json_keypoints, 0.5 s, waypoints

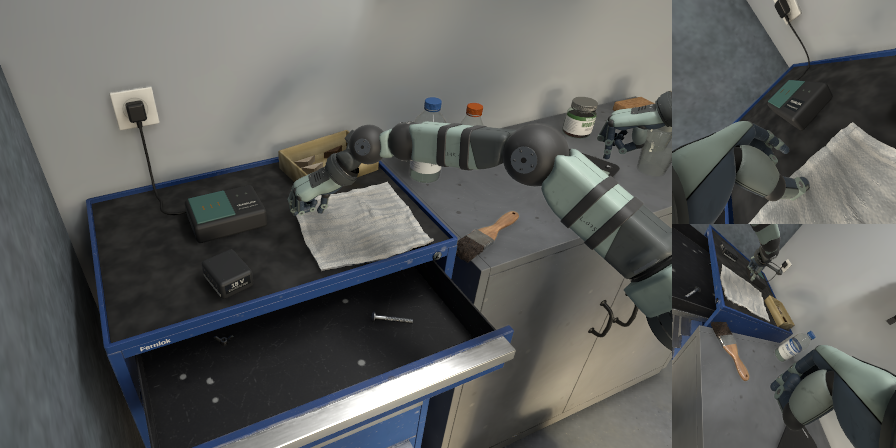R 413 -62 281, 15 9 -98, 85 50 18, 0, tips 18 37 68, 15 40 105, 5 36 62, -8 34 56. L 679 472 180, 23 -1 -97, -30 -95 -6, 25, tips 13 -13 105, 13 -65 106, 5 -36 62, -8 -34 56. Camera -87 864 806, 68 -41 -61, -51 -86 0
{"right": {"points": [394.6, -73.3, 398.7, 404.7, -67.2, 278.8, 421.7, -57.3, 282.4], "thumb": [17.6, 36.9, 67.7], "index": [14.8, 40.0, 104.6], "middle": [5.2, 36.4, 62.3], "ring": [-8.2, 34.1, 55.9]}, "left": {"points": [651.8, 472.9, 296.8, 672.3, 450.6, 178.5, 685.7, 493.1, 181.2], "thumb": [12.7, -13.5, 104.9], "index": [12.8, -64.9, 105.8], "middle": [5.2, -36.3, 62.5], "ring": [-8.3, -33.8, 55.6]}}

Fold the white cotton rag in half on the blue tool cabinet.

{"right": {"points": [395.0, -72.4, 399.1, 405.1, -66.3, 279.3, 422.1, -56.4, 282.9], "thumb": [17.8, 37.5, 67.2], "index": [14.8, 39.9, 104.6], "middle": [4.8, 36.8, 62.6], "ring": [-8.0, 33.8, 56.0]}, "left": {"points": [646.2, 475.6, 292.0, 665.9, 454.5, 174.5, 672.3, 485.7, 174.3], "thumb": [12.8, -20.9, 104.4], "index": [12.8, -56.0, 105.3], "middle": [5.6, -36.1, 62.4], "ring": [-8.3, -33.8, 55.9]}}
